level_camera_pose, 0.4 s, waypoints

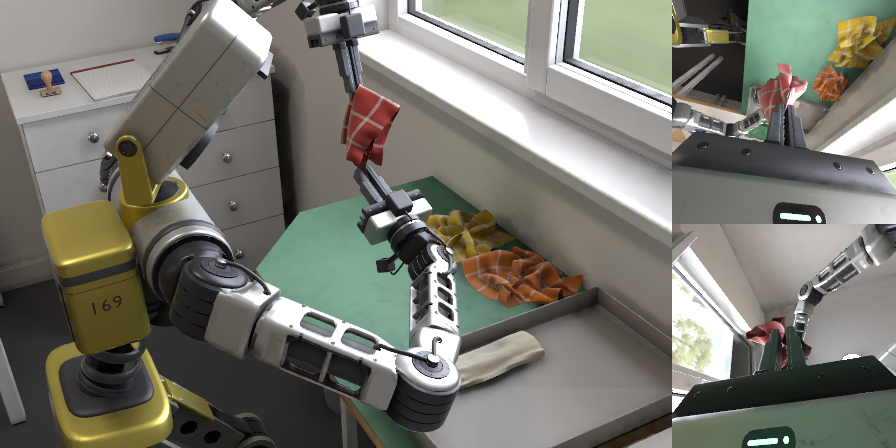R 18 610 1205, -48 -42 77, -85 0 -53, 9. L 6 469 1264, 15 96 -25, 85 0 52, 3. Base. Camera 875, -3 50 86, 100 5 0
R505653551452458577415500447009 L501617566515596475585500552003 B500500500

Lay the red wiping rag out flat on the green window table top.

R504653551452458577415500447004 L501617566514596476585500552000 B499500500
